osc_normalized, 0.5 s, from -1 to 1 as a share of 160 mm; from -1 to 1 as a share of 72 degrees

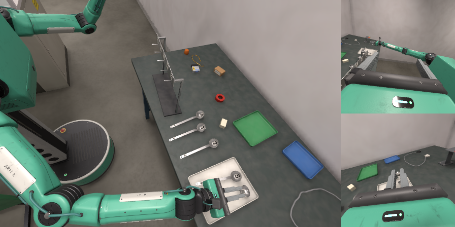R 791 -772 183, 97 -21 -15, -22 -98 -1, 12. L 574 71 500, -20 -98 -7, -97 20 11, 110. Base. Camera 501 -713 773, 27 47 -84, 92 -38 8

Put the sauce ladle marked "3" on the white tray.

[-0.374, 0.082, -0.401, 0.048, 0.212, 0.001, 0.84, -0.002, 0.000, 0.001, 0.000, 0.000, 0.000, -1.00, 0.000, 0.000, 0.000]
